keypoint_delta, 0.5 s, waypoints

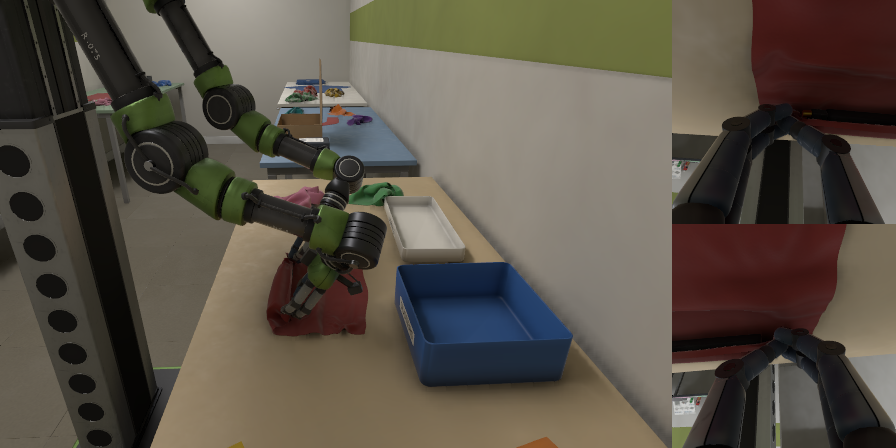R -87 492 699, -57 82 -1, 1 0 -100, 0, tips 0 -4 144, 12 -2 144, -12 3 146. L -97 493 922, -57 82 0, 1 0 -100, 0, tips 0 1 143, 12 0 145, -12 0 145. Base. Camera 524, 0 40 91, 100 0 0

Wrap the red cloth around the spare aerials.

R504500500t500524485i500484490m500479488 L504500501500500500500500500t500479486i500518489m500518489 B500500500
